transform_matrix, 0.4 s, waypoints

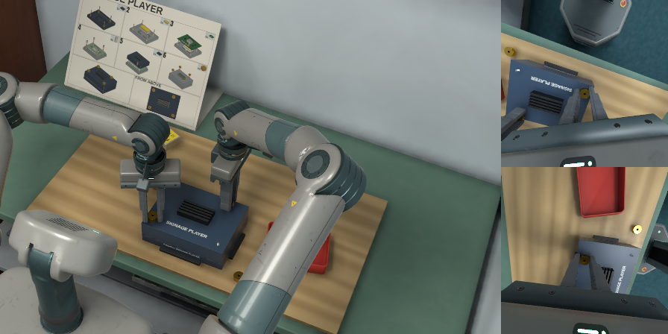R 617 -54 894, 0 0 -100, -100 -2 0, 24. L 499 85 893, 0 0 -100, -47 88 0, 22. Base. Camera -455 -482 2214, 65 23 -72, 40 -91 7
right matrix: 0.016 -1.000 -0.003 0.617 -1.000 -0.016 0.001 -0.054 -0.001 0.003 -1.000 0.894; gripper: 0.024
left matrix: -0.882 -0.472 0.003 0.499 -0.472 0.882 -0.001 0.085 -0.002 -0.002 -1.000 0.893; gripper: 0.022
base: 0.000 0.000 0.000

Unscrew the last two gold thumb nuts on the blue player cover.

right matrix: 0.860 -0.510 -0.004 0.617 -0.510 -0.860 -0.002 -0.054 -0.002 0.004 -1.000 0.894; gripper: 0.013
left matrix: 0.016 -1.000 0.001 0.499 -1.000 -0.016 0.001 0.085 -0.001 -0.001 -1.000 0.893; gripper: 0.013
